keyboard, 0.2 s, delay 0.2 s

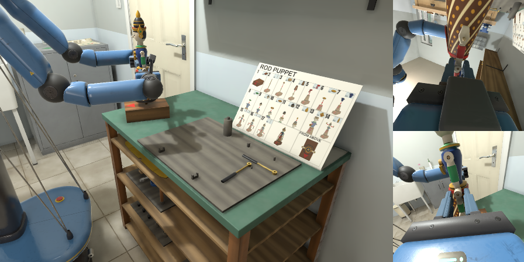R -220 292 1122, -29 0 96, 96 3 29, 28. L -258 292 1250, 28 0 -96, 96 -1 28, 22. Base. Camera 520, 0 45 89, 100 0 0

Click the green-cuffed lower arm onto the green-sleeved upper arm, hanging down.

R> d1 s3 x28 L> a1 w4 x22
